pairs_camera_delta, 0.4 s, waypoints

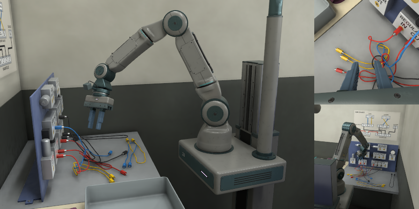R -253 87 1183, -16 97 -16, -91 -8 40, 28. Base. Camera 555, -1 -97 -23

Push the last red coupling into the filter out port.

position x=+63 y=+66 z=+22 rotation rx=-3.9 ry=-32.7 rz=-7.3 | base forward=+0 left=+0 turn_left=+0.0
